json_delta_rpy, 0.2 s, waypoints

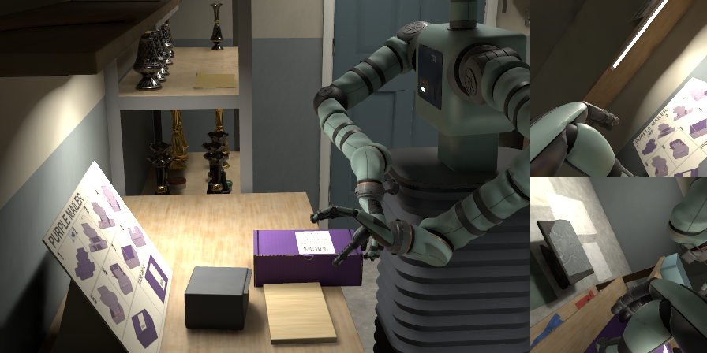R 266 228 851, 26 -2 -97, -14 99 -5, 32, tips 13 17 104, 18 62 105, 3 61 105. L 394 455 977, 90 8 -42, -42 -4 -91, 81, tips 12 10 103, 18 -89 104, 4 -90 105. Base. Camera 578 1565 1452, -6 -95 -30, -100 7 0

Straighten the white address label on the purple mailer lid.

{"right": {"position": {"x": 20.2, "y": -1.4, "z": -6.2}, "rotation": {"roll": 0.2, "pitch": -0.2, "yaw": 0.0}, "thumb": {"thumb_x": 0.5, "thumb_y": -0.4, "thumb_z": -0.1}, "index": {"index_x": 0.1, "index_y": -0.7, "index_z": 0.2}, "middle": {"middle_x": -0.2, "middle_y": 0.8, "middle_z": 0.7}}, "left": {"position": {"x": 0.1, "y": 0.0, "z": -0.4}, "thumb": {"thumb_x": 0.0, "thumb_y": 0.5, "thumb_z": 0.0}, "index": {"index_x": -0.1, "index_y": 0.0, "index_z": 0.1}, "middle": {"middle_x": 0.0, "middle_y": -0.2, "middle_z": 0.0}}, "base": {"forward": -0.1, "left": 0.0, "turn_left": 0.0}}
